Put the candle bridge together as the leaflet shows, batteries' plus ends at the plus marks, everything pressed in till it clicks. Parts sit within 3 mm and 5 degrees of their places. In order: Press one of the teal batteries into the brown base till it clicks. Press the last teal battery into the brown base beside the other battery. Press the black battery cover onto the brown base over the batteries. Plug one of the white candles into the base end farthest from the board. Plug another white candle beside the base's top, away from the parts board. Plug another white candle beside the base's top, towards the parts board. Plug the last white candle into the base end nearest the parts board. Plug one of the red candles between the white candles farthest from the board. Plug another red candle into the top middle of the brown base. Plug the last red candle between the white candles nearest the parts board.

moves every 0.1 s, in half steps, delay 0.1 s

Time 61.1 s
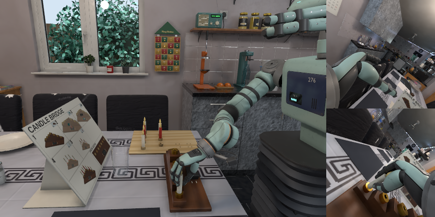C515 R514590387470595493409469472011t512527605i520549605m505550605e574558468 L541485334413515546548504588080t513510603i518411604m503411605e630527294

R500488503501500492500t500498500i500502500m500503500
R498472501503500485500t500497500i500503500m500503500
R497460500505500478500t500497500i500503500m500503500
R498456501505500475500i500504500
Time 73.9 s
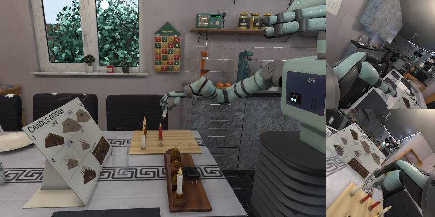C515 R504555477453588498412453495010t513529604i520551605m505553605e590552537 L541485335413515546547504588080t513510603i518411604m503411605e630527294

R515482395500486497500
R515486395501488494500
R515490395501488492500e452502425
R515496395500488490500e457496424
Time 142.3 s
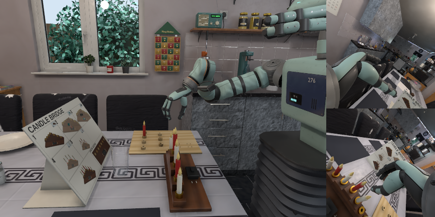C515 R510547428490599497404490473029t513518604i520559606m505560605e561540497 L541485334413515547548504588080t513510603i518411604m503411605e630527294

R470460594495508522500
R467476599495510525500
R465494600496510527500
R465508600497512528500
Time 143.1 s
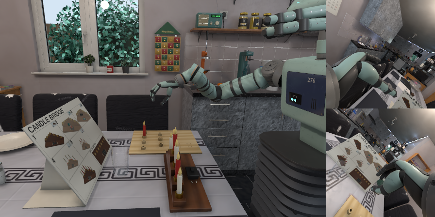C515 R493544470455589496411455489029t513519604i520560606m505560605e575545526 L541485334413515547548504588080t513510603i518411604m503411605e630527294

R466530597499512506500
R466532595500512500500
R465534593500514497500
R465538593499514496500
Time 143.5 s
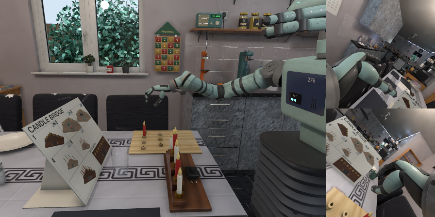C515 R485551491452588500412452497029t513519604i520560606m505560605e583546535 L541485335413515547548504588080t513510603i518411604m503411605e630527294

R466548589498512494500
R470556584499510493500
R474564570499508493500
R482570554499506496500
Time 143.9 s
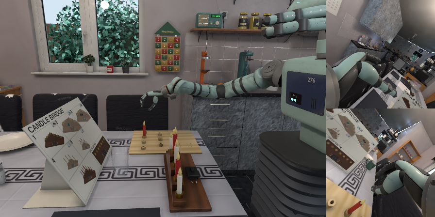C515 R478563510457590503410457505029t513519604i520560606m505560605e585545537 L541485335413515546548504588080t513510603i518411604m503411605e630527294

R490566532499506498500
R497554515
R501534504
R503516500
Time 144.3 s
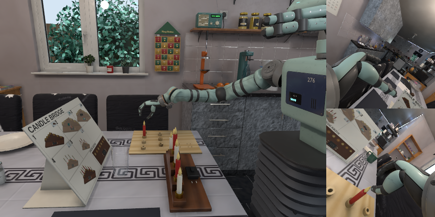C515 R475577517458591504409458508029t513519604i520560606m505560605e586549535 L541485335413515546548504588080t513510603i518411604m503411605e630527294

R502506499
R502502499e497498500
Re497496500
R503498500
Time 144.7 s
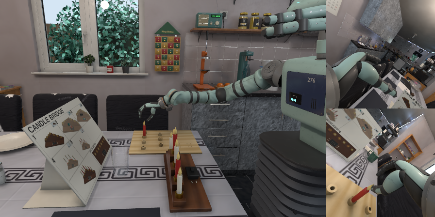C515 R475579517458591504410458508029t513519604i520560606m505560605e586550535 L541485335413515546548504588080t513510603i518411604m503411605e630527294

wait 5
R502498499
hold
hold
hold
R501510502
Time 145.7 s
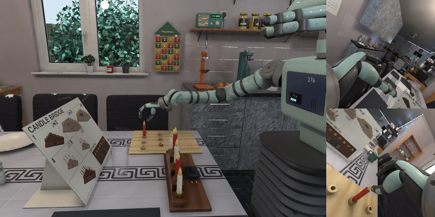C515 R475579516458591504410458508029t513519604i520560606m505560605e586550535 L541485335413515546548504588080t513510603i518411604m503411605e630527294

R501526502
R503542500
R504552502
R503550503
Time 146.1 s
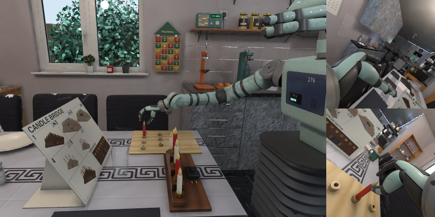C515 R475585516458591504409458508029t513519604i520560606m505560605e586552533 L541485335413515546548504588080t513510603i518411604m503411605e630527294

R501540502
R503530500
R503520500
R503510500
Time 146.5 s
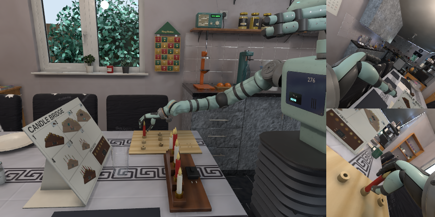C515 R475595517458591504410458508029t513519604i520560606m505560605e586556530 L541485335413515546548504588080t513510603i518411604m503411605e630527294

hold
hold
Rt500503500i500496500m500498500
Rt500509500i500490500m500492500
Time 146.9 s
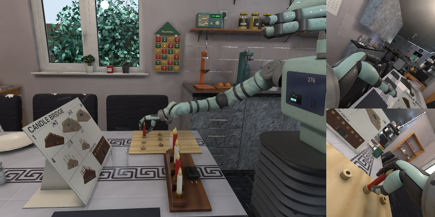C515 R475597517458591504410458508029t513519604i520560606m505560605e586556529 L541485335413515546548504588080t513510603i518411604m503411605e630527294

Rt500512500i500489500m500489500
Rt500507500i500493499m500490500
Rt500502500i500496499m500495500
Rt500504498m500500499
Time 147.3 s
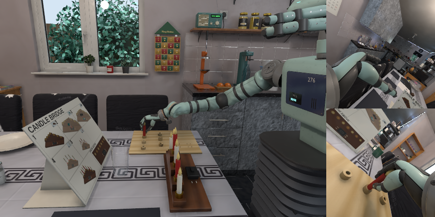C515 R475597517458591504410458508012t513526605i520550606m505551606e586556529 L541485335413515546548504588080t513510603i518411604m503411605e630527294

Rt501509497i499496499m500499498
Rt501512496i499495499m500497498
R502494499i499495498
R502488499i499494498m499495498
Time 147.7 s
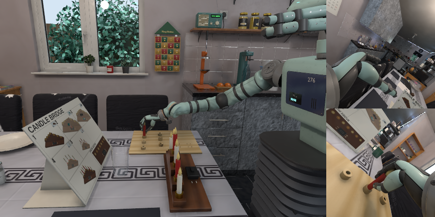C515 R475597517458591504409458508011t513527604i520550606m506552605e586556529 L541485335413515546548504588080t513510603i518411604m503411605e630527294

R501480502
R501474502
R503472500
R502480499
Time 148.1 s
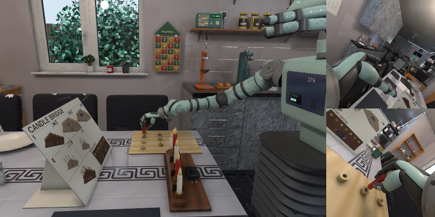C515 R475593517458591504409458508010t512528604i521549605m505551605e586555530 L541485335413515546548504588080t513510603i518411604m503411605e630527294

R501488502
hold
hold
hold
R503480497
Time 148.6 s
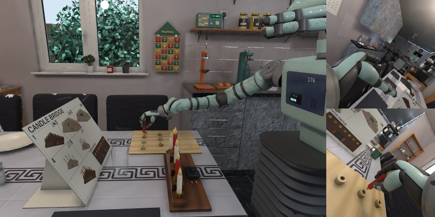C515 R475591517458591504410458508010t512528604i521549605m505551605e586554531 L541485335413515546548504588080t513510603i518411604m503411605e630527294

R503462495501498502500
R509440485501496502500e498476520
R515422470500494503500
R523418453498492504500
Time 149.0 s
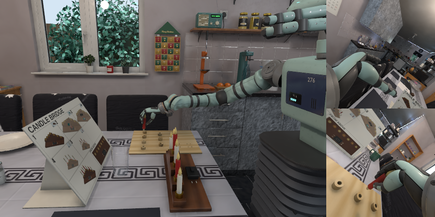C515 R476584515458591504410457506010t512528604i521549605m505551605e587552534 L541485335413515546548504588080t513510603i518411604m503411605e630527294

R531426436499490506500
R535436423501486504500
R537446416501486504500
R540456413500486503500
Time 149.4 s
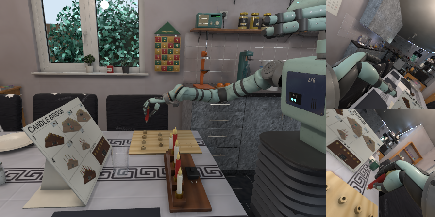C515 R482568502454589500411454500010t512528604i521549605m505551605e587550536 L541485335413515546548504588080t513510603i518411604m503411605e630527294

R542464409498484501500
R544472408499484498500
R547480408501486494500e481504477
R548490407501486492500e477504472
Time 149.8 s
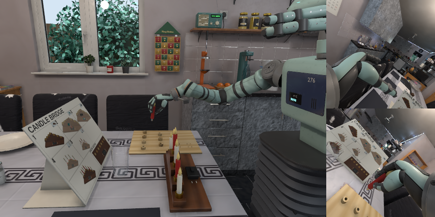C515 R490560482454588495412453490010t512528604i521549605m505551605e586552533 L541485335413515546547504588080t513510603i518411604m503411605e630527294

R548498407502484490500
R551514410501486489500
R550528416501488489500
R547546428501488489500
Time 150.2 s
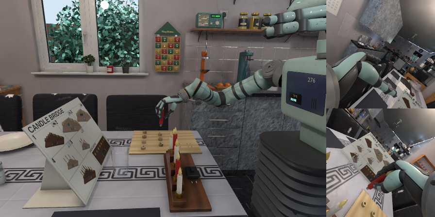C515 R501561461461592492411460480010t512528604i521549605m505551605e581554526 L541485334413515546547504588080t513510603i518411604m503411605e630527294

R544558444501490492500
R534558462501494494500
R521548481500496497500
R511532494
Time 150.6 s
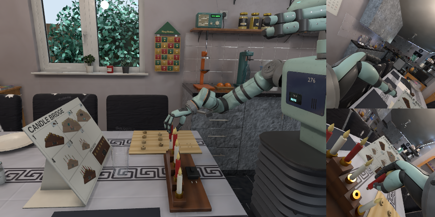C515 R510573448467594491410466473010t512528604i521549605m505551605e583561519 L541485334413515546548504588080t513510603i518411604m503411605e630527294

R503516500
R501508502
hold
R501500502
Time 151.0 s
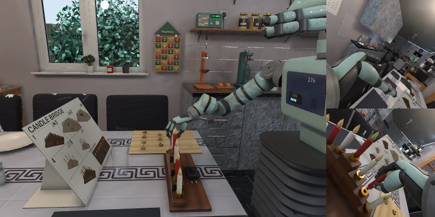C515 R511578447468594491410466473010t512528604i521549605m505551605e585564518 L541485334413515546548504588080t513510603i518411604m503411605e630527294

hold
hold
R503498503
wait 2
R501496502
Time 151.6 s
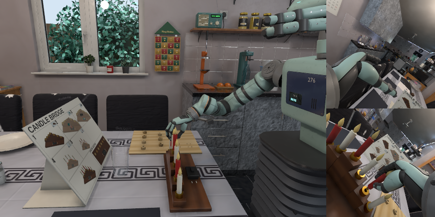C515 R511579447468594491410466473010t512528604i521549605m505551605e585564519 L541485334413515546548504588080t513510603i518411604m503411605e630527294

Re494494502
hold
hold
R503502503
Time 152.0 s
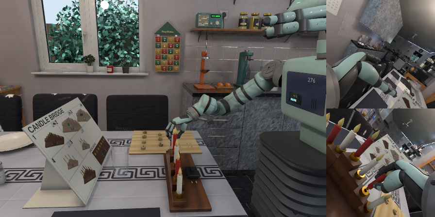C515 R511579447468594491410466473010t512528604i521549605m505551605e585563519 L541485334413515546548504588080t513510603i518411604m503411605e630527294

R501506504
R501510504
R503510503
R503508500
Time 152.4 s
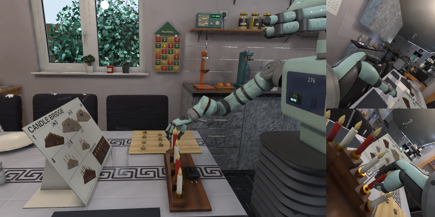C515 R511581447468594491410466473010t512528604i521549605m505551605e585564519 L541485334413515546548504588080t513510603i518411604m503411605e630527294

R501508502
hold
hold
hold
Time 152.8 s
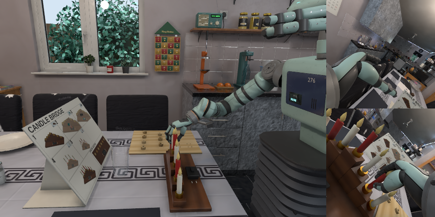C515 R511583447468594491410466473010t512528604i521549605m505551605e586564519 L541485334413515546548504588080t513510603i518411604m503411605e630527294

R503490500
R503482500
R500482500500500503500
R497484500501500507500
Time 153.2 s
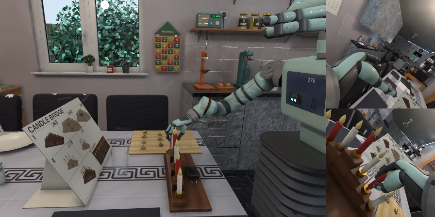C515 R511581447467594491410466473010t512528604i521549605m505551605e586564519 L541485334413515546548504588080t513510603i518411604m503411605e630527294

hold
hold
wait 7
R504498505
hold
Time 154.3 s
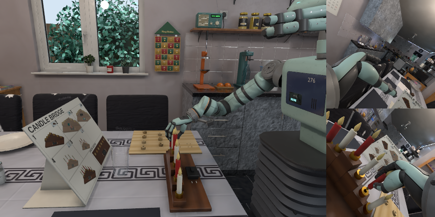C515 R510580447465593491411464472010t512528604i521549605m505551605e585564519 L541485334413515546548504588080t513510603i518411604m503411605e630527294

R505502503
R504506502
R501508502
R501508502
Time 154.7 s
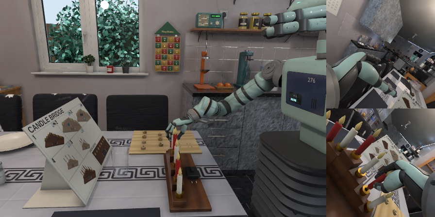C515 R511581447465593491411464472010t512528604i521549605m505551605e586564519 L541485334413515546548504588080t513510603i518411604m503411605e630527294

R503508503
R501508502
R501504502
hold
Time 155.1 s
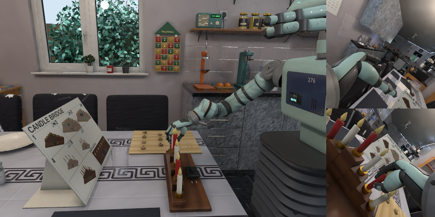C515 R511583447465593491411464472010t513528604i521549605m505551605e587565519 L541485334413515546548504588080t513510603i518411604m503411605e630527294

hold
R501498502t501507498m500496499
R501500502t500502500i499499500m500499500
R501502504t500499500i500501500m500501500
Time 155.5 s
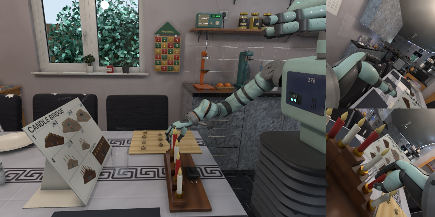C515 R511583447465593491411464472010t513528604i521549605m505551605e587565519 L541485334413515546548504588080t513510603i518411604m503411605e630527294

R501498504500500497500t500499500i500501500m500502500
R500488503502500490500t500498500i500502500m500502500
R496474501505500481500t500498500i500502500m500503500
R496462501507500474500t500497500i500503500
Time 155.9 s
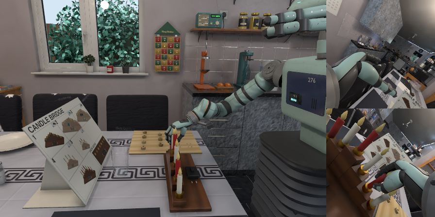C515 R511583448468594492410467472014t512526604i521551605m505553605e586564519 L541485334413515546548504588080t513510603i518411604m503411605e630527294

R497456500507500471500t500498500m500501500e452458485
R499458498506500472500t500499500i500504500
R498466501505500478500m500501500
R501480502503498487500
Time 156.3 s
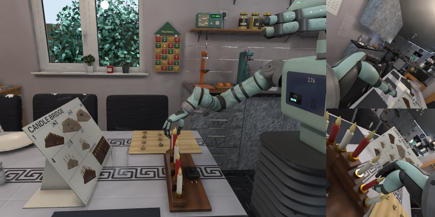C515 R510575447488599497405487471019t512523604i521554605m505555605e577556516 L541485334413515546548504588080t513510603i518411604m503411605e630527294

Rt500499500m501501500
hold
Rt500503500i499497500m501498500
Rt500505500i499494500m500495500
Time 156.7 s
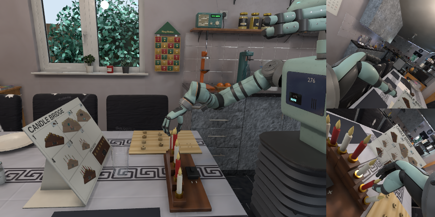C515 R510573447493600498405493470021t512523604i520556605m505556605e574554515 L541485334413515546548504588080t513510603i518411604m503411605e630527294

R501498502
Rt500504500i500494500m500495500
Rt500504500i500494500m500495500
Rt500504500i500494500m500495500
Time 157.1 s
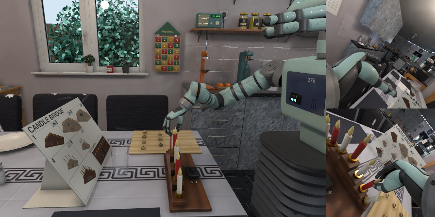C515 R510573447493600498405493470009t512528604i520549606m506550605e574554515 L541485334413515546548504588080t513510603i518411604m503411605e630527294

Rt500504500i500494499m500495500
Rt500499500i500499499m500495500
Rt501502499i500497499m500499499
Rt501507498i499496499m500499499
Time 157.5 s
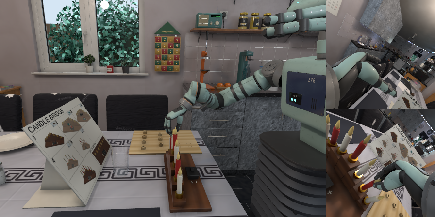C515 R510573447493600498405493470005t512528605i520546605m506545606e574554515 L541485334413515546548504588080t513510603i518411604m503411605e630527294

Rt501511497i499495499m500498499
hold
Rt501508498i499495498m499496498
hold
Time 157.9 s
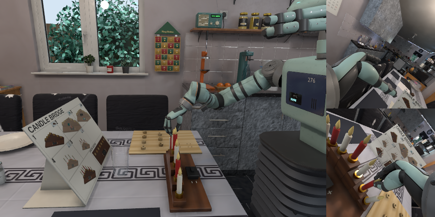C515 R510573447493600498405493470003t512531604i521545606m506546606e574554515 L541485334413515546548504588080t513510603i518411604m503411605e630527294

R501500502
hold
R503502503
R503508503t502509497i498495498
R501514502t502510496i498494498
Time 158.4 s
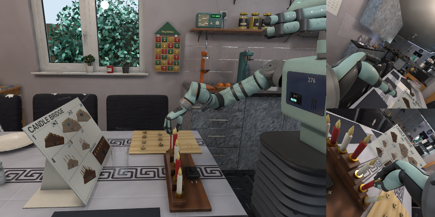C515 R510573447493600498405493470002t512530604i521545605m505545605e575554515 L541485334413515546548504588080t513510603i518411604m503411605e630527294

R501520502t502511496m500496498
R500526503
R500526503
R500530503
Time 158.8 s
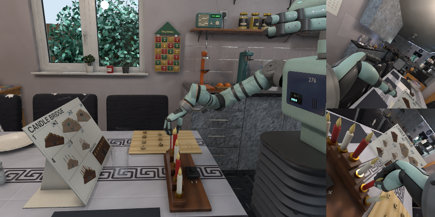C515 R510575447492600498405492470000t512531604i520544605m505544603e575555515 L541485334413515546548504588080t513510603i518411604m503411605e630527294

R500530503
hold
hold
R500522503t501508498i499496499m500498501
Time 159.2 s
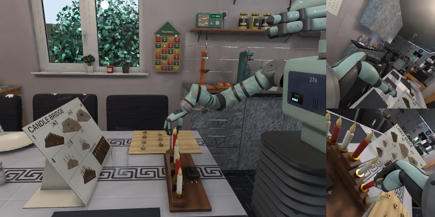C515 R510575447492600498405491470000t512531604i520543605m505544602e575555515 L542485334413514546548505588080t513510603i518411604m503411605e630527294

R500514503t500503499i500499499m500499500
R500508503t500499500i500501500m500501500
R501500504t500499500i500502500
R503490503t500498500i500503500m500503500
